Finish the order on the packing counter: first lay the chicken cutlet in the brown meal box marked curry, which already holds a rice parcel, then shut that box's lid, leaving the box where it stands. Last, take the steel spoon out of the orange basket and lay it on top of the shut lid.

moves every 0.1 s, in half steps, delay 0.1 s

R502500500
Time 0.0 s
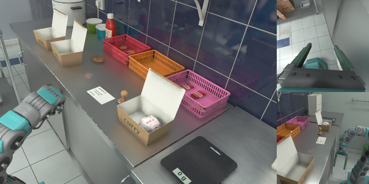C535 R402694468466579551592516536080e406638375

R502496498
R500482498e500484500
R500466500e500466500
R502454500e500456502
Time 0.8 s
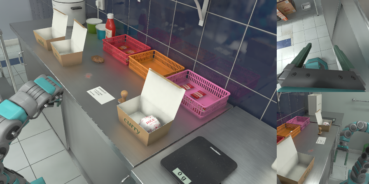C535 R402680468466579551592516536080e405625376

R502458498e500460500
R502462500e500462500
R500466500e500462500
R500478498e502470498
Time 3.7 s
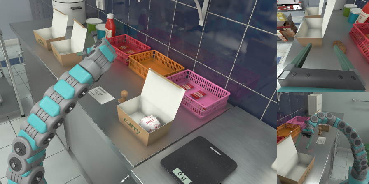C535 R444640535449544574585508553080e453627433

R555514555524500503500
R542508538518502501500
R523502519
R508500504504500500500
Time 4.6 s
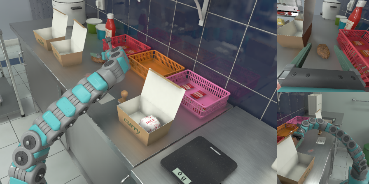C535 R455643546448531580584500555080e460636440

R500494496
hold
hold
hold
R493520512494502496500
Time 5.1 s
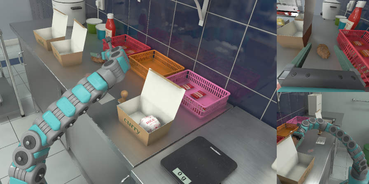C535 R455643546448531580584500554080e460636440

R487542525488504491500
R487548527488502491500
R491540520492502496500
R493534514496502498500
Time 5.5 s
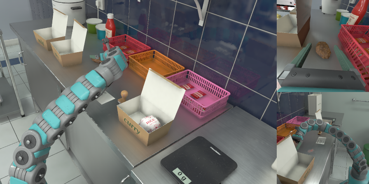C535 R453651551451539578585500553080e457636445

R494526508
hold
R498502498
hold
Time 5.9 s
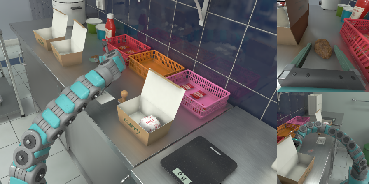C535 R452656553452540578585500553080e456637445

R500500496500500500497
hold
hold
hold
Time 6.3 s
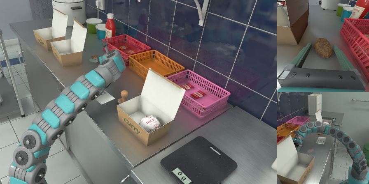C535 R452656553452540578585500553078e457637445

R498496498500500500497
hold
R500498498500500500497
hold
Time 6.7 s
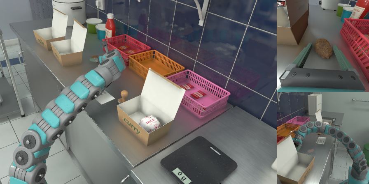C535 R451656553452541578585500553072e456637445

R500498496500500500497
hold
R500496498500500500497
hold
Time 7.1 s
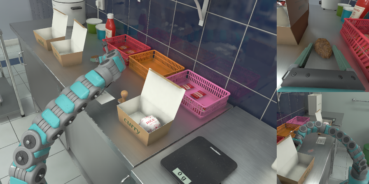C535 R452656553452541578585501553066e456637445

R500498498500500500497
hold
R500498496502500500497
hold
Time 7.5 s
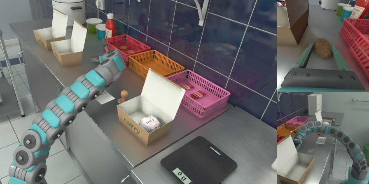C535 R452656553452540578585500553063e457637445

R498498498
R498498498498500500497
hold
hold
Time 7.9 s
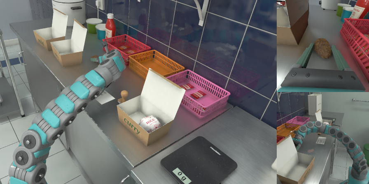C535 R451656553452541578585501553062e456637445

R507486488506508502500
R511474479512518505500
R514466467516528507500
R514470463516532507497e483480407
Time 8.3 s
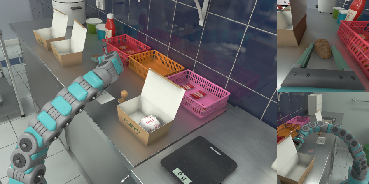C535 R453652549461533586591500542061e454633434

R518468459516534505500
R518468461516534505500
R520470459516534505500
R520472455514534505500
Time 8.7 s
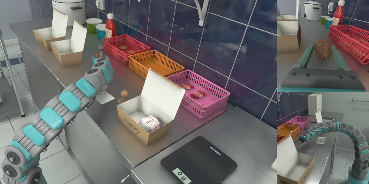C535 R458646540486519597599500515061e450630415

R518472453512534505500
R520470451512536505500
R520474451512536505500
R521474447512536507500
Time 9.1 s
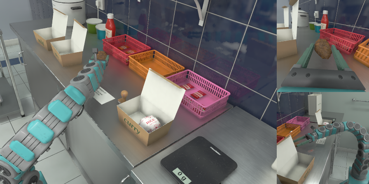C535 R461641531508510599600503491061e443630401

R523474445512536509500
R523476441510536508500
R525478439508538508500
R527478435508538508500
